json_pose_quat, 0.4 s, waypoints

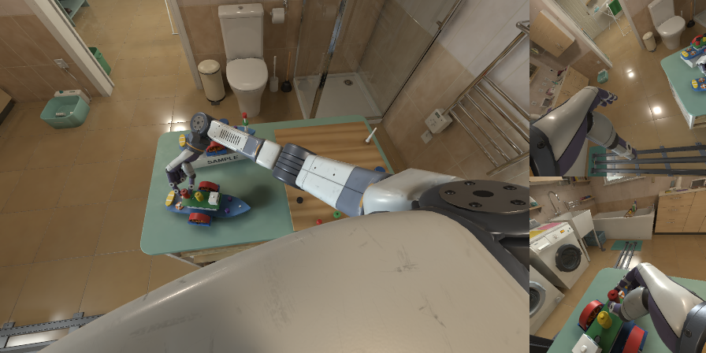R 477 103 112, -68 17 -71, 24 97 0, 8, tips 16 29 124, 17 60 126, 6 45 63, -10 43 56, -22 41 51. L 338 506 532, 0 0 -100, -100 0 0, 96, tips 15 12 123, 21 -106 124, 4 -106 125, -13 -107 122, -28 -104 102. Base. Head -23 60. Camera 111 -26 706, 46 -20 -87, -39 -92 0
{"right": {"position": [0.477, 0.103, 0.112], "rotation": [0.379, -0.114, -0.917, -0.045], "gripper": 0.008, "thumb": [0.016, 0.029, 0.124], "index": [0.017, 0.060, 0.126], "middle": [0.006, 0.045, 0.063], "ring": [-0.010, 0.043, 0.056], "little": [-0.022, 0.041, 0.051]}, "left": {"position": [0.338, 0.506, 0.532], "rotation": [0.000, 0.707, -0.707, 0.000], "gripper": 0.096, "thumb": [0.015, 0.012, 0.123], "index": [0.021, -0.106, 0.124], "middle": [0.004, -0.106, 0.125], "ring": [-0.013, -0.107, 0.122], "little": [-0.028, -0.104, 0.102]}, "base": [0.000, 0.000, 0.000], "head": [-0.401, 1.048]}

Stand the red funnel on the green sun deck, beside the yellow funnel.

{"right": {"position": [0.478, 0.102, 0.106], "rotation": [0.369, -0.111, -0.922, -0.050], "gripper": 0.000, "thumb": [0.018, 0.045, 0.120], "index": [0.018, 0.045, 0.121], "middle": [0.006, 0.044, 0.063], "ring": [-0.010, 0.042, 0.056], "little": [-0.021, 0.041, 0.051]}, "base": [0.000, 0.000, 0.001], "head": [-0.399, 1.048]}
